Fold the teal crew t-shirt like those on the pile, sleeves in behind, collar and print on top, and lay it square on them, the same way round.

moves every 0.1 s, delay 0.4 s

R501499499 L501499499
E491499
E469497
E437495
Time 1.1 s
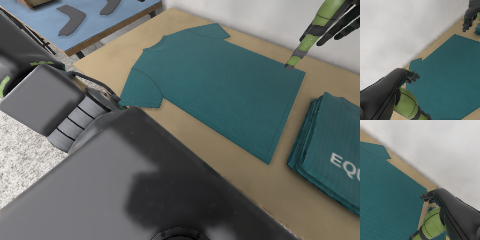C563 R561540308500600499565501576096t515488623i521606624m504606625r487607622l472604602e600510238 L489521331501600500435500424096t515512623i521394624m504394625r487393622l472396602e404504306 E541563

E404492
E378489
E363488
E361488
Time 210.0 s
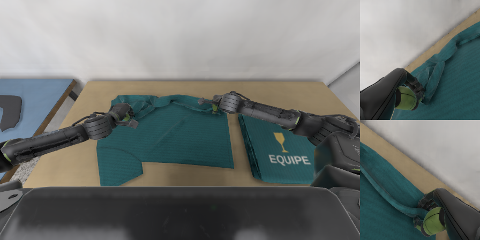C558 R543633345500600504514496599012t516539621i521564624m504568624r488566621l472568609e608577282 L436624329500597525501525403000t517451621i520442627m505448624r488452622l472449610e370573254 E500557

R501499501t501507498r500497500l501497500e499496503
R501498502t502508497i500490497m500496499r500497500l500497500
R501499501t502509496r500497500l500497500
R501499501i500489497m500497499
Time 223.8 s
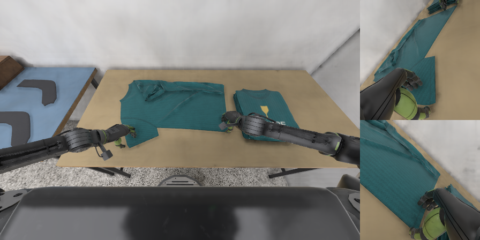C558 R558643326500600503494497600055t515512624i521581625m504582625r488582622l472584609e623572261 L432642305502600502443503418052t515487625i521420625m504419625r488419621l472417609e365560241 E500557

hold
Rt500501500
hold
hold
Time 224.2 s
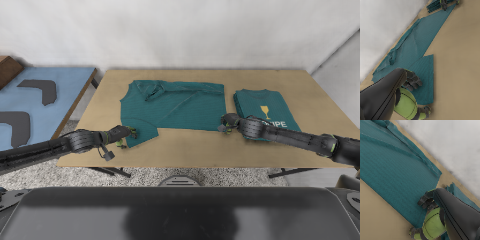C558 R558646326500600503494497600055t515512624i521581625m504582625r488582622l472584609e622573262 L433645306502600502443503418052t515487625i521420625m504419625r488419621l472417609e365562242 E500557

L500501500
Rr500497500l500497500 Lr500504500l500503500
R501501500t501507500i500497500m501499500r500494500l500494500 Lt500494500i500503500m500501500r500506500l500506500
R500501501t501514499i500493500m501497500r500495500l500495500 L501501501t501487499i500507500m500503500l500505500
R500501502t502522497i499489499m500494499 Lt501479497i500511499m500506499r500503500
R501501502t501521496i499489498m500493499r500497500l500497500 L501501502t501479496i500511498m500507499r500504500l500503500
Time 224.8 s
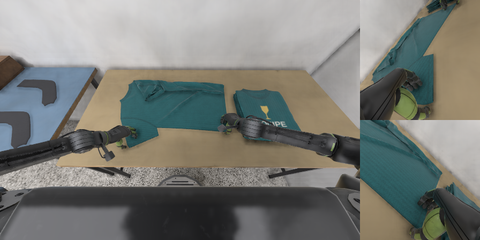C558 R558646326500600503494497600055t515512624i521581625m504582625r488582622l472584609e622573262 L433645306502600503443503418052t515487625i521420625m504419625r488419621l472417609e365562242 E500557

R501500502t501517496i500489498m500491499r500494500l500494500 L502500502t501486496i500510498m500508499r500506500l500506500
R500500501t500508498i500492499m500493500r500493500l500493500 Lt500493499i500507499m500507500r500507500l500507500
R500499501t500502500m500494500r500493500l500493500 L501499500t500499500r500506500l500506500
R500499501t500498501m500496500r500494500l500494500 L501499500i500503500m500504500r500505500l500505500
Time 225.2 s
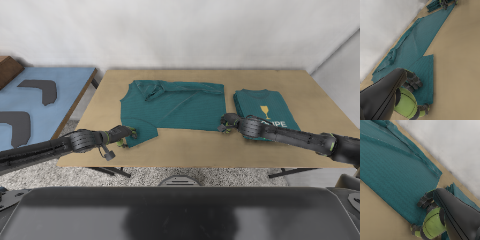C558 R558646326500600503494497600038t516524623i521575625m504579625r488576622l472578609e622573263 L433645306502600503443503418037t516476624i521426625m504422625r488424622l473423609e365563243 E500557

R500499501t499496502i500499500r500495500 L501500501t500503501m500503500r500504500l500504500
R500499501t499498501i500499500l500497500 L502500501t500501501r500503500l500503500
R500500502t500500501i500498501m500498501r500498500l500498500 L502499501t500498500i500502500m500502500r500503500l500503500
Rt500504499i500497500m500498500r500498500l500498500 Lt500495499i500503500m500503500
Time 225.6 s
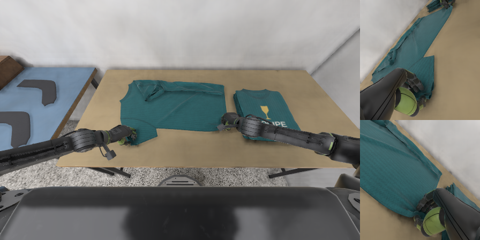C558 R558646327500600503494497600014t516538620i521565624m504570624r488569622l472571609e622573263 L433645307502600503443503418014t516462621i521435624m504431624r488432622l473430609e365563243 E500557

R500499501t501511497i500494499m500496500r500498500l500498500 L501499501t501490497i500506499m500504499r500502500l500502500
R500500502t501513496i500493498m500495499r500497500l500497500 L501500501t501488496i499507498m500505499r500502500l500502500
R500500502t501512496i500492498m500495499 L501500501t501489496i499507498m500505499r500503500l500503500
R500499501t501510496i500493498m500495499r500497500l501497500 L502499501t501491497i500507499
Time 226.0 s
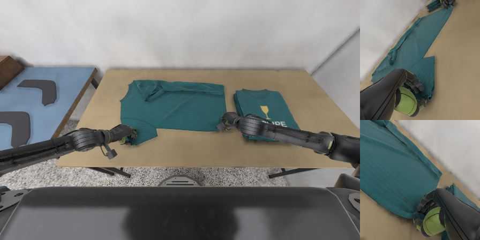C558 R558647328500600503494497600014t516535622i521563624m504567624r488564622l472566609e622573263 L434645308502600503443503418013t516464622i521438623m504434624r488436622l473434609e365564244 E500557

R500499501t501511496i500492498m500495499r500497500l501497500 L502499501t501490496i500508498m500504500r500502500l500502500
R501499502t501512495i500491497 L501499501t501489496i500509498r500502500l500502500
R501499502t501513495m500496499r500498500l500498500 L501499501t501488495i499510496m500504499r500503500l500503500
R500500502i499490497m500495499r500498500l500498500 L501500501i499511496m500504499r500503500l500503500
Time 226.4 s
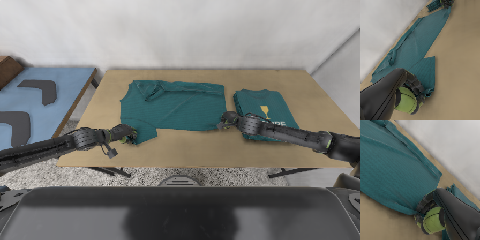C558 R558647329500600503494497600002t517543620i521559623m504562624r488561622l472563609e621574264 L434645308502600502443503418001t516456620i520441623m504439623r488439622l473437609e366564244 E500557

Rr500498500 L501500501t502487495r500503500
R500499501t501514494i499489496r500498500l500498500 L501500501i500512496l500502500
Rt501515494i500488496m500495498r500498500 L501500501m501503499
Lt502487494i500513496r500501500l500502500
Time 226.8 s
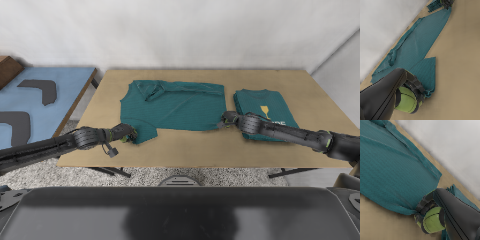C558 R558646330500600503494497600001t517543621i521558624m504560624r488558622l473560609e621574264 L435645309502600502443503418000t516455620i521441624m504442623r488442622l473440609e366565245 E500557

R500500500m501494498l500499500 Lr500501500
Rt501516493i499487496r500498500l500498500 Lt501486494i499514496
L500500499m500503499r500501500
Rm500494498 Li498514495m500504499r500501500l500501500
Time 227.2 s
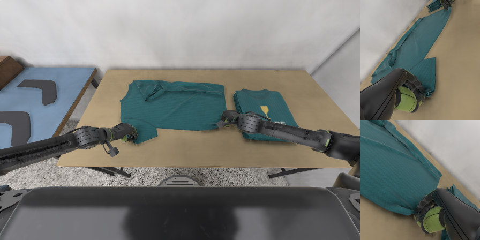C558 R558646331500600503494497600000t517543621i521558624m504559624r488556622l473558609e621574264 L435645310502600503443503418000t516455621i521441625m504444623r488445622l473443609e366565245 E500557

Rt501518492i499487495m500494498l500499500 Lt502485493r500502500
Rr500499499 Lt502484493i499515494m500504499l500502500
Rm500493497 Lm500504499
Ri498486495r500499500
R500500499r500499500 Lm500505498r500501500
Rl500499500
Rt501519492r500499500 L500500499
hold
Rr500499500
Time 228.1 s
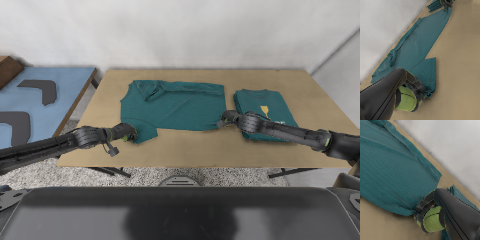C558 R558646331500600504494496600000t517542622i521557625m504558625r488553622l472555609e621574264 L435645310503600503443504418000t516455621i522442626m504446624r488448622l473446609e366565245 E500557

Ri500485494
hold
Ri499485494m501493497r500499500
Rt501519491
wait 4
R500498499 L500494500501499500500
R500495499 L501487500
R501493500 L501482501501498500500
R501492500 L501481502501498499500
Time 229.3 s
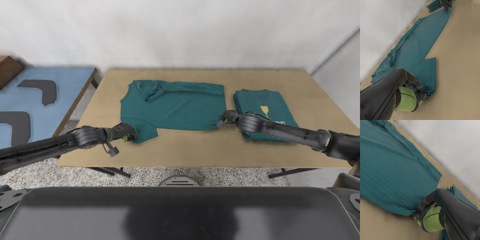C558 R558646331500600504494496600000t517543622i521558626m505558625r487552622l472554609e621574264 L435645310502600503443504418000t516455621i522442626m504446624r488449622l473446609e366565245 E500557

R500492500 L501480502502498499500
R500492501 L501479504502498499500
R500492502 L501478505501498499500
R501491502 L501478505501497499500
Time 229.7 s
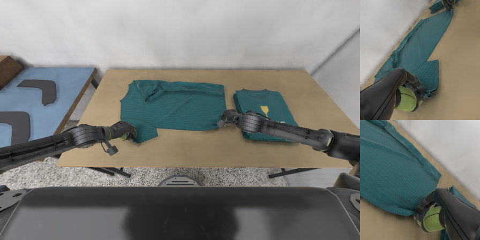C558 R558645331500600503494497600000t517543622i521558626m505557625r487552622l472554609e621573264 L435640310502600504444505417000t516455621i522442626m504446624r488449622l473446609e365563244 E500557

R500491502 L502478506502496499500
R500491502 L502478508503496499500
R500491503499500500500 L501476510503495499500
R501490504 L501475513503495498500
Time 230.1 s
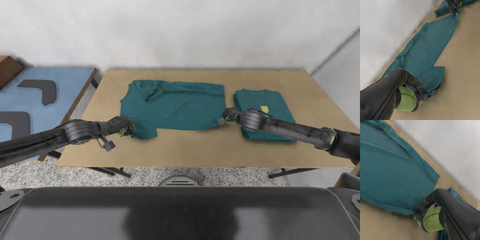C558 R558641332500600503494497600000t517543622i521558626m505557625r487552622l472554609e621572264 L436632312504600506447507415000t516455621i522442626m504446624r488449622l473446609e365560243 E500557

R500490505499499500500 L502476516504494498500
R500491507499499500500 L503476518504494499500
R500492508499499500500 L503478519504494498500
R501492508 L502479521504494498500
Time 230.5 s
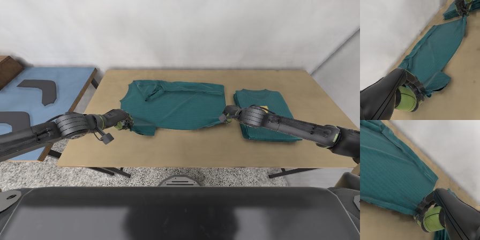C558 R558638333500600503494497600000t517543622i521558626m505557625r487552622l472554609e622571265 L436622316505599510453511412000t516454621i522442626m504446624r488449622l473446609e364558243 E500557

R501492508499500500500 L502481523504493499500e504504517
R501493508498499500500 L503484524503493499500e506507520
R501495509498499500500 L503486526503492499500
R501495510498500500500 L503488527503492499500
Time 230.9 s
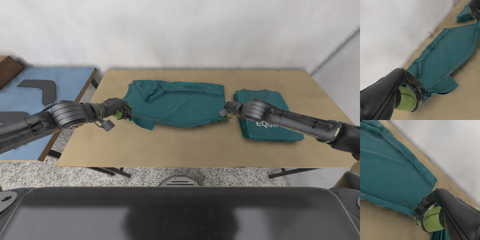C558 R558634336500600501493499600000t517543622i521558626m505557625r487552622l472554609e621569267 L437612324507599516461517409000t516454621i522442626m504446624r488449622l473446609e365559246 E500557

R501496510498500500500e496496509 L503488529503492500500
R501495511498499500500 L503488530503492500500
R501496511498499500500 L503491531503492500500
R501497511498500500500 L503493531503491500500
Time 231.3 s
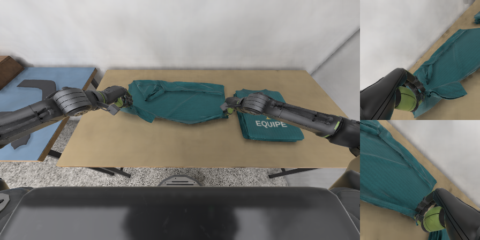C558 R558632340500600499492501600000t517543622i520558626m505557625r487552622l472554609e620568269 L438605335507598521472522407000t516454621i522442626m504446624r488449622l473446609e368563254 E500557

R501498510498500500500 L503496530502491500500
R500498510498499500500 L503499529501492500500
R501500510497500500500 L503503529501492500500e517507523
R501501510497500500500 L503505529501492500500
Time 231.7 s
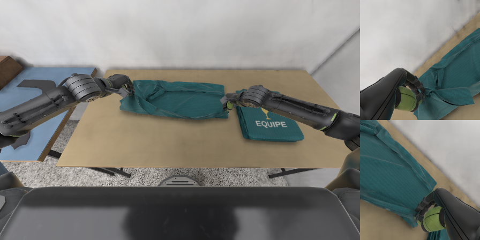C558 R558631345500600495491505599000t517543622i520558626m505557625r487552622l472554609e618567273 L439601349504597525483526405000t515454621i522442626m504446624r488449622l473446609e373568265 E500557

R501502510498500499500 L503507528501492500500
R501502510498500499500 L503510528501492500500
R501503509497500500500 L502511526501493500500
R501503508498500500500 L502511524501493501500
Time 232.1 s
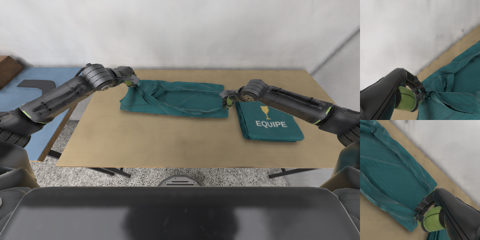C558 R559631350500600491491509599000t517543622i520558626m505557625r487552622l472554609e616567276 L441600362501596527496527404000t515454621i522442626m504446624r488449622l473446609e380572276 E500557

R500503507498500500500 L501511521500493501500
R501504506498500500500 L501511519500493500500
R500504505498500499500 L501512517500494500500
R500504504498500499500 L501514515500495500500
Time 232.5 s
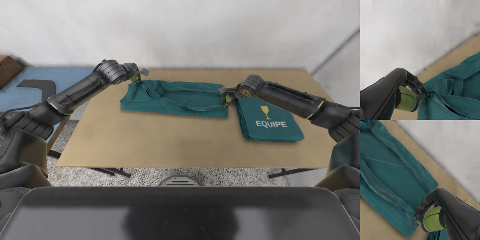C558 R559632354501599487491514599000t517543622i520558626m505557625r487552622l472554609e613568280 L442605375499596527507527404000t515454621i522442626m504446624r488449622l473446609e389576284 E500557

R501504504498499500500 L501515514500495500500e516503510
R500505504 L501515513500495500500
R500505504499500500500 L501514511500496500500
R501505503498500499500 L501516510499496500500
